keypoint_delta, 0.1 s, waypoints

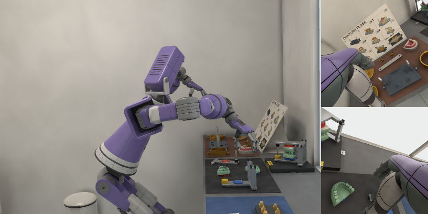R 375 418 1620, 0 100 0, 76 0 -65, 85, tips 15 -3 124, 21 97 126, 4 97 125, -13 97 121. L 224 266 2285, 0 100 0, -99 0 11, 96, tips 15 12 123, 21 -106 124, 4 -106 125, -13 -107 122. Base. Camera 558, -1 12 99, 100 6 0

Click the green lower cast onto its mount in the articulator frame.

R534553531534501520469500479t500501500i500500500m499501500r500500500 L500500500500500500500500500 B500500500
